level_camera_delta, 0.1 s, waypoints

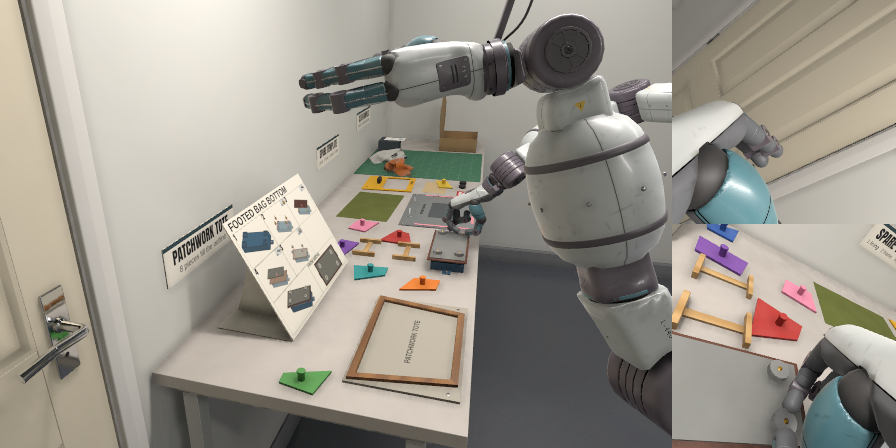R 389 587 1409, 0 100 0, -77 0 64, 8, tips 25 38 133, 27 76 135, 9 56 78. L 19 48 671, -73 9 68, 66 -19 73, 119, tips 21 14 152, 30 -130 154, 6 -130 154. Base. Camera 636, 0 36 93, 100 1 0

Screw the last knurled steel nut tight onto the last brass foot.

R502502499501579500492t501505498i501493497m500500500 L500500500t500500500i500500500m500500500 B500501500
